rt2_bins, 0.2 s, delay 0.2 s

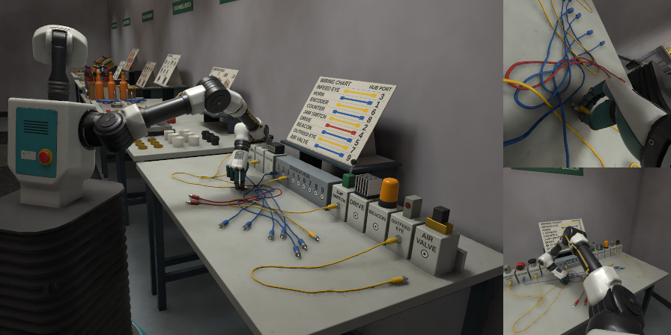R 399 -502 15, 0 0 -100, -100 -1 0, 9, tips 15 33 124, 24 57 125, 6 58 125, -10 40 60, -21 40 55. Base. Camera -973 -847 522, 93 21 -29, 23 -97 3

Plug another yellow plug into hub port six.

0 128 128 143 128 128 128 255 128 128 128 128 128 128 128 128 128 128 128 128 128 129 127 128 128 128
